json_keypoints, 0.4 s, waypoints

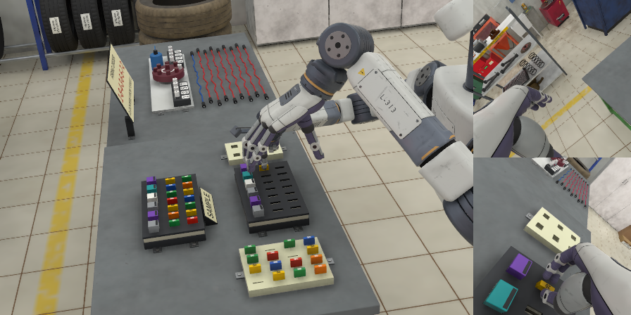R 520 -460 917, 1 -3 -100, 11 -99 3, 13, tips 16 33 124, 24 61 126, 8 61 125, -10 42 57, -22 41 51. L 501 303 1366, 0 0 -100, -100 0 0, 96, tips 15 12 123, 21 -106 124, 4 -106 125, -13 -107 122, -28 -104 102. Base. Camera 563 1287 1922, 2 -87 -49, -100 2 -8
{"right": {"points": [518.5, -456.8, 1036.6, 518.0, -443.7, 916.2, 521.7, -476.3, 917.1], "thumb": [15.6, 33.2, 124.3], "index": [24.5, 61.0, 125.5], "middle": [8.4, 61.1, 125.1], "ring": [-10.2, 42.4, 57.2], "little": [-22.1, 41.1, 51.4]}, "left": {"points": [501.2, 303.0, 1485.7, 443.1, 302.9, 1365.8, 559.1, 303.0, 1365.7], "thumb": [15.1, 12.0, 123.1], "index": [21.1, -105.7, 124.2], "middle": [4.0, -106.2, 125.3], "ring": [-12.5, -106.9, 121.5], "little": [-28.1, -104.4, 102.2]}, "base": [0.0, 0.0, 0.000]}

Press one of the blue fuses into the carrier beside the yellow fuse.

{"right": {"points": [510.6, -427.7, 1063.1, 505.9, -412.9, 942.7, 519.0, -447.3, 943.6], "thumb": [15.5, 30.9, 124.3], "index": [23.9, 62.4, 125.6], "middle": [6.9, 62.4, 125.0], "ring": [-10.1, 39.6, 64.0], "little": [-21.4, 39.7, 58.1]}, "left": {"points": [500.6, 303.5, 1485.8, 442.6, 303.4, 1365.8, 558.6, 303.5, 1365.7]}, "base": [0.0, 0.2, 0.000]}
